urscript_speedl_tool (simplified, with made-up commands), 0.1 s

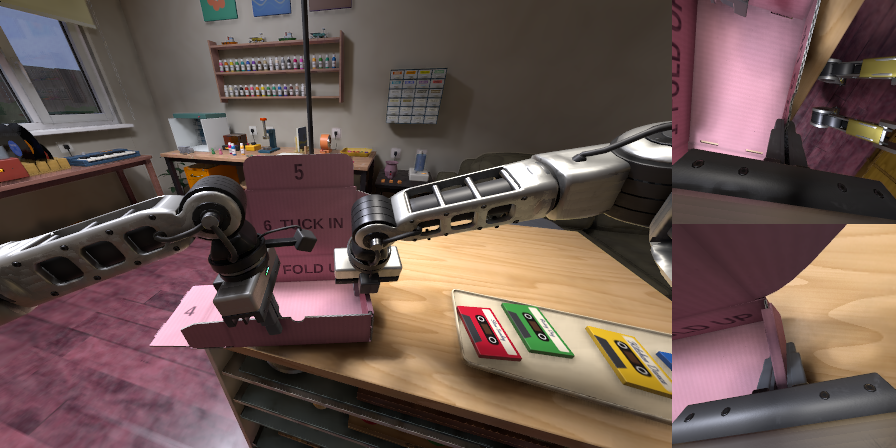R 53 342 346, 0 94 34, 100 -2 5, 9. L -97 309 238, 18 98 2, 4 2 -100, 2. Base. Camera 1168, 0 48 88, 100 0 0

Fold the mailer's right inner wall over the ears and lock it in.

right: speedl(in_tool([0.000, 0.000, 0.000, 0.00, 0.00, 0.00]), a=5)
right: rq_move(255)
left: speedl(in_tool([0.000, 0.000, 0.000, 0.00, 0.00, 0.00]), a=5)
left: rq_move(254)
set_base([0.000, 0.000, 0.00])
